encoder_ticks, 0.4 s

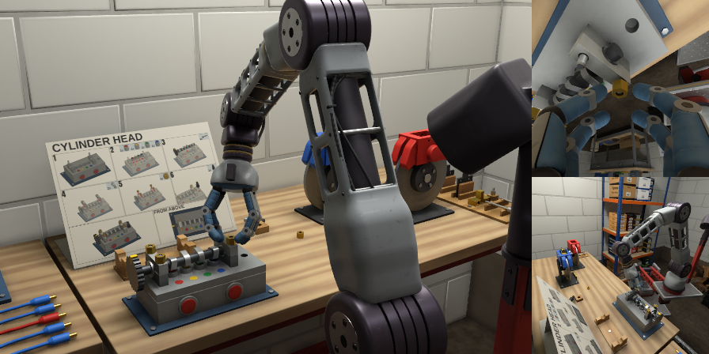R joints 73 21 103 16 80 117, 503 -387 140, 15 45 -88, -96 29 -1, 28, tips 18 -22 146, 18 22 146, -18 22 147, -18 -21 146. Torso joints 277. Base. Camera 550 650 591, -11 -95 -30, -99 12 -1
2882,2284,3225,2229,2957,3380,28,18,-22,146,18,22,146,-18,22,147,-18,-21,146,277,0,0,2048

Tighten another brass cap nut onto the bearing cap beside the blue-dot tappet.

2761,2315,3177,1984,3018,2953,29,18,-22,147,18,22,147,-18,22,147,-18,-21,146,277,0,0,2048
